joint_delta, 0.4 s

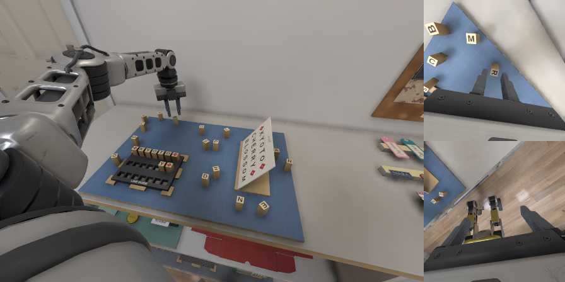R joints 125 52 -90 127 -56 98 -102, 290 -170 264, 0 0 -100, 0 -100 0, 110. L joints 97 58 -109 47 102 -82 44, 498 548 74, 0 0 -100, 84 -54 0, 30. Torso joints 350. Base. Head 37 40. Camera 108 51 432, 61 46 -65, 60 -80 0

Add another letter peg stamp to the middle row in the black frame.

L473497505496503522512500 B500500500
